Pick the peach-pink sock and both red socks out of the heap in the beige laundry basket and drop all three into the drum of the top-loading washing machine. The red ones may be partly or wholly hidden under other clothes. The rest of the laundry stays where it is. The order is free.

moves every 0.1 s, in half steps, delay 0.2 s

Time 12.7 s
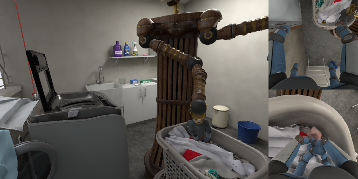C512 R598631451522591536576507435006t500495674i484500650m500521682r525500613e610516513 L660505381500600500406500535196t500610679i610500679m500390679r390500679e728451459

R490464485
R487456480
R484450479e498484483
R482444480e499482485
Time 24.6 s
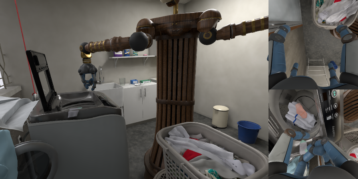C512 R417551503499600500579501438045t500470675i484500650m500535679r525500613e510478457 L660505381500600500406500535196t500610679i610500679m500390679r390500679e728451459

R587504442e607496504
R587502442499498498500e605494509
R585502443499498498500e605492514
R584502441499498498500e602496520
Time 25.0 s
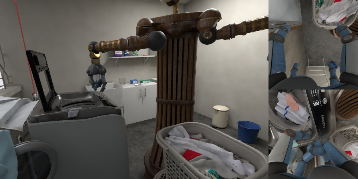C512 R436552489499600500580501440045t500470675i484500650m500535679r525500613e535478456 L660505381500600500406500535196t500610679i610500679m500390679r390500679e728451459

R585502443499498498500
R585506443
R585510443499498498500
R584514441499496498500
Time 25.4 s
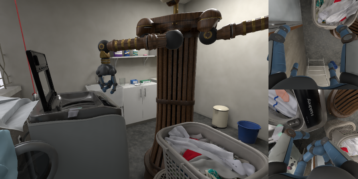C512 R456552476499600500581501441045t500470675i484500650m500535679r525500613e558477461 L660505381500600500406500535196t500610679i610500679m500390679r390500679e728451459

R582516442
R583522444499498498500
R582528445499498498500e567512541
R580530446
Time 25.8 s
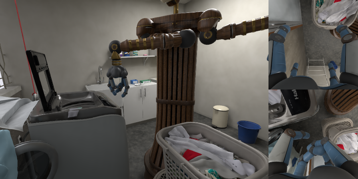C512 R473555464499600500582501442045t500470675i484500650m500535679r525500613e578476469 L660505381500600500406500535196t500610679i610500679m500390679r390500679e728451459

R580532446499496498500
R580534446
R580534446
R582534445500498500500
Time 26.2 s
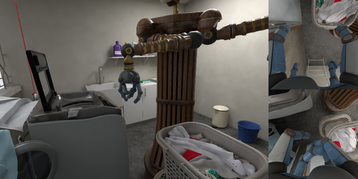C512 R494562449500600500583500444045t500470675i484500650m500535679r525500613e592477478 L660505381500600500406500535196t500610679i610500679m500390679r390500679e728451459

R580534446e533516532
R580534446497498499500e530518531
R580534446497496499500e522516524
R580534446
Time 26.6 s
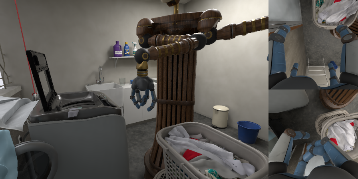C512 R510569438500600501583501445045t500470675i484500650m500535679r525500613e601480486 L660505381500600500406500535196t500610679i610500679m500390679r390500679e728451459

R580534446
R580534446497498499500
R580534446
R580534446497498499500
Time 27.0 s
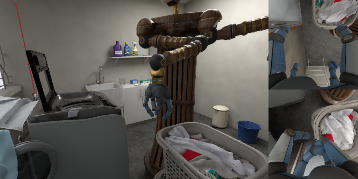C512 R530578424499600501584501446045t500470675i484500650m500535679r525500613e606482491 L660505381500600500406500535196t500610679i610500679m500390679r390500679e728451459

R580532446497498499500e496522502
R576530448497498499500e492524498
R571530451497498499500e486524491
R561526458499498498500
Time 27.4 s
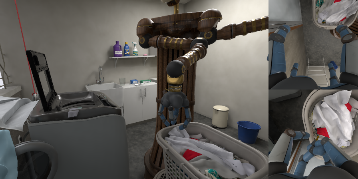C512 R549586411499600501585501447045t500470675i484500650m500535679r525500613e607486492 L660505381500600500406500535196t500610679i610500679m500390679r390500679e728451459

R550520466
R536514474497498499500
R526510481
R514504492
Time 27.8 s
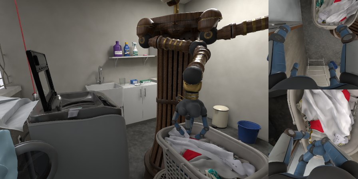C512 R563593401499600501586501448045t500470675i484500650m500535679r525500613e604490491 L660505381500600500406500535196t500610679i610500679m500390679r390500679e728451459

hold
hold
hold
hold
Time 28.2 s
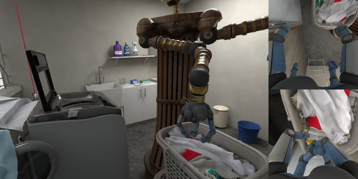C512 R567594398499600500586501449045t500470675i484500650m500535679r525500613e604491491 L660505381500600500406500535196t500610679i610500679m500390679r390500679e728451459

hold
R496496502
hold
hold
hold
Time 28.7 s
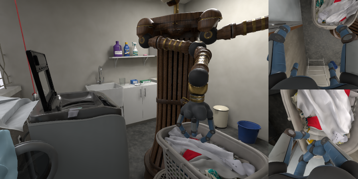C512 R567594398500600500586500449045t500470675i484500650m500535679r525500613e604490491 L660505381500600500406500535196t500610679i610500679m500390679r390500679e728451459

R498512513494498501500
R496528522486496503500
R497540529480494506500
R496548534475492509500
R494558540471492509500
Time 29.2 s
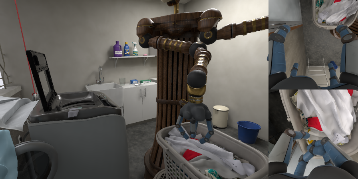C512 R566597400499600495587499450045t500470675i484500650m500535679r525500613e606492494 L660505381500600500406500535196t500610679i610500679m500390679r390500679e728451459

R492560540469492510500
R492560540469492510500e526570586
R492560536471492509500e514578585
R491558525479494507500
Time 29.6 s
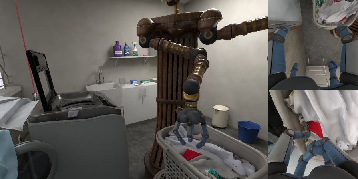C512 R565609406493597475590495457045t500470675i484500650m500535679r525500613e615502510 L660505382500600500406500535196t500610679i610500679m500390679r390500679e728451459

R492556511486496503500
R494554497
R496550488
R496542488498500501500
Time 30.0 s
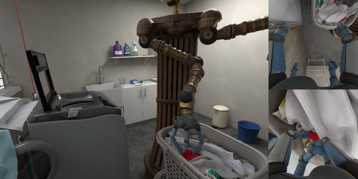C512 R564620411490591460592493462045t500470675i484500650m500535679r525500613e616516524 L660505382500600500406500535196t500610679i610500679m500390679r390500679e728451459

R495534491
R496528493
R497526495
R498516496
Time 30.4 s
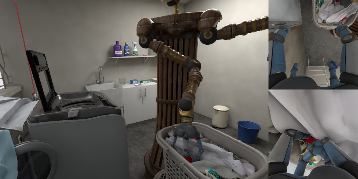C512 R563632408490590458592493462045t500470675i484500650m500534678r525500613e611522521 L660505381500600500406500535196t500610679i610500679m500390679r390500679e728451459

hold
hold
hold
Rt500505501m500494501
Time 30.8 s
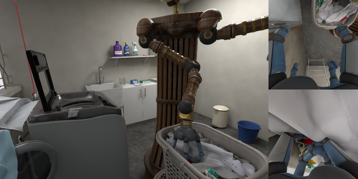C512 R563635406490590458592492462043t500470675i484500649m500533678r525500613e609523519 L660505382500600500406500535196t500610679i610500679m500390679r390500679e728451459

Rt500505504
Rt500505504m500494501
Rt500505503m500494500
Rt500507502m500494500
R497504504t500510499m500494500
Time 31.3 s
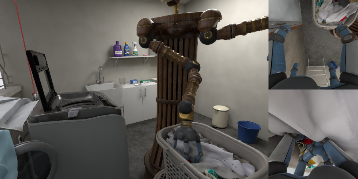C512 R563635406490590458592492462034t500474678i484500649m500528678r525500613e609523519 L660505381500600500406500535196t500610679i610500679m500390679r390500679e728451459

Rt500513497m501494500
Rt500515494m501494500
Rt500516493m501494500
Rm501494500
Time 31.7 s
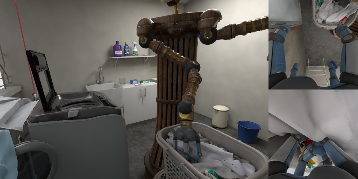C512 R563635406490590458592492462020t500483679i484500649m499523679r525500613e609523519 L660505381500600500406500535196t500610679i610500679m500390679r390500679e728451459

Rt500508496m501494500
Rm501493499
Rt500503498m501492498
Rm501490496
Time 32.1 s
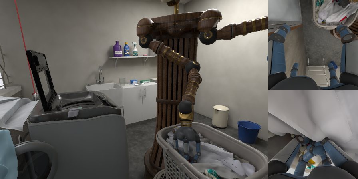C512 R563635406490590458592492462003t500497674i484500649m499520680r525500613e609523519 L660505381500600500406500535196t500610679i610500679m500390679r390500679e728451459

R497502504m501490495
R495492507m501489495
R493478513
R494464519
R493452522m501489495e519484515
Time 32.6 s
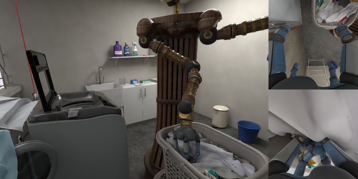C512 R562634407490590458592492462000t500498673i484500649m499516680r525500613e610523520 L660505381500600500406500535196t500610679i610500679m500390679r390500679e728451459

R493444522
R493442520m501488495
R495436516506500499500m501488494
R495432512511500499500
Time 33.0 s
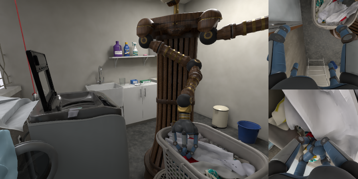C512 R561625411490590458592492462000t500497674i484500650m499515680r525500613e614519524 L660505381500600500406500535196t500610679i610500679m500390679r390500679e728451459

R498422508514500497500
R501414506519500497500e511434462
R502408504520500496500e507430458
R502408504520500496500e499452464
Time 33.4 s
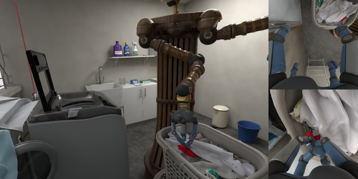C512 R561610413492593464592494462000t500496674i484500650m499514680r525500613e619509522 L660505381500600500406500535196t500610679i610500679m500390679r390500679e728451459

R501406502520500496500e494474472
R504408503520500496500e489486472
R504408503520500496500e486492469
R503408501520500496500e481494465
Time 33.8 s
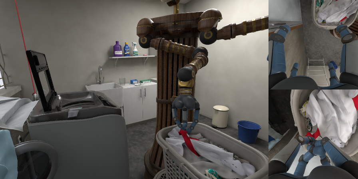C512 R561593414494597476592496462000t500496674i484500650m499514680r525500613e620498516 L660505381500600500406500535196t500610679i610500679m500390679r390500679e728451459

R503414501520498494500e479490461
R503422501518498495500e477496462
R502434504516500496500e481492465
R500448504512500498500e484492470
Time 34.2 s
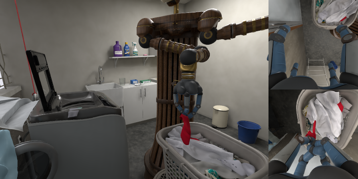C512 R563570415498600491592499462000t500496674i484500650m499514680r525500613e617496511 L660505381500600500406500535196t500610679i610500679m500390679r390500679e728451459

R501470502e487498480
hold
hold
hold
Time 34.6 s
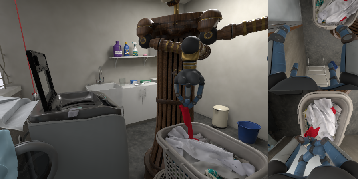C512 R564559415499600500593501462000t500497674i484500650m500510678r525500613e615495506 L660505381500600500406500535196t500610679i610500679m500390679r390500679e728451459

hold
hold
hold
hold
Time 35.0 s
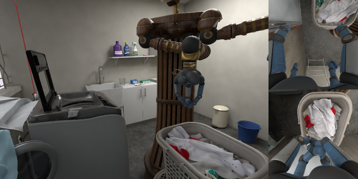C512 R564560415499600500593501462000t500497674i484500650m500511679r525500613e615495506 L660505381500600500406500535196t500610679i610500679m500390679r390500679e728451459

hold
hold
hold
hold
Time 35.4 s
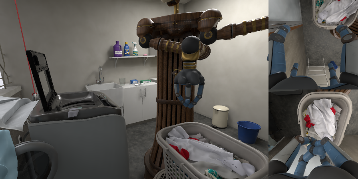C512 R564560415499600500593501462000t500497674i484500650m500511679r525500613e615495506 L660505381500600500406500535196t500610679i610500679m500390679r390500679e728451459

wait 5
Rt500490503m500506501
hold
Rt500490503
Rt500490502m500506500
Rt500490502m500506501
Rt500490501m500506500
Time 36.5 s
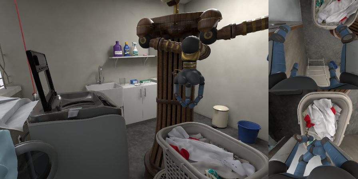C512 R564560415499600500592501462009t500488676i484500650m500516679r525500613e615495506 L660505381500600500406500535196t500610679i610500679m500390679r390500679e728451459

Rt500490501m500506500
Rt500490501m500506500
Rt500490501m500506500
Rt500494500m500506500
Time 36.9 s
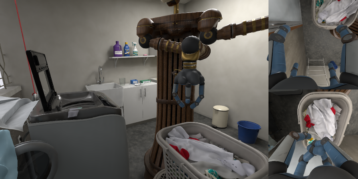C512 R564560415499600500592501462024t500477678i484500650m500521680r525500613e615495506 L660505381500600500406500535196t500610679i610500679m500390679r390500679e728451459

Rt500498498m500506499
Rt500502498m500506500
R497500504t500503497m500506500
R496514502498508501500
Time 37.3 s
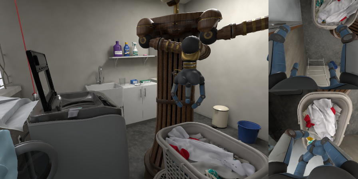C512 R564560415499600500592501462042t500467678i484500650m500529679r525500613e615495506 L660505381500600500406500535196t500610679i610500679m500390679r390500679e728451459

R496530502495514503500
R496544500493520504500t500501499
R493554499492524506500
R493562499489528508500
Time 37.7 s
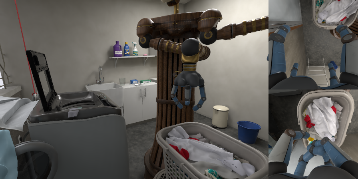C512 R563563415498600499590501457045t500470675i484500650m500534679r525500613e615497507 L660505381500600500406500535196t500610679i610500679m500390679r390500679e728451459

R493566499487532509500e498546526
R495564498488532507500e494546523
R493564499488528507500
R495554498490524507500
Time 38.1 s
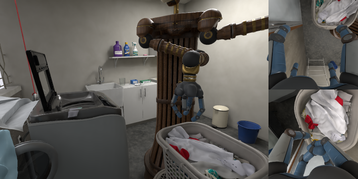C512 R562575414493600494581502441044t500471675i484500650m500535679r525500613e615505512 L660505381500600500406500535196t500610679i610500679m500390679r390500679e728451459

R496544500492520506500
R496534500493516504500
R496524502495512503500
R497512504496506502500
